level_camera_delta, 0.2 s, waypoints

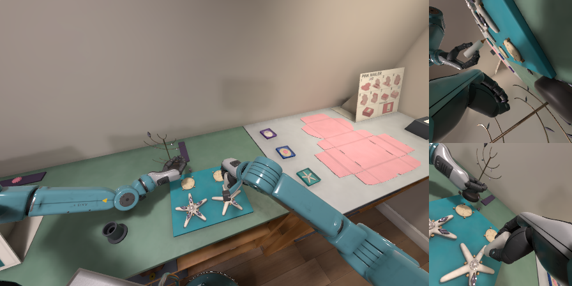R 49 469 285, -7 100 4, -33 -6 94, 21, tips 16 27 124, 21 64 126, 4 62 124. L -156 471 386, 10 10 99, -99 0 11, 7, tips 15 -35 124, 22 -56 126, 4 -58 125. Base. Head 10 44. Camera 571, 0 70 72, 100 0 0

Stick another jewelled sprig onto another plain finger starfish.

R528481502499499498485t501507499i500494499m500499500 L515500481487498498497t500498499i500502500m500501501 B500500500
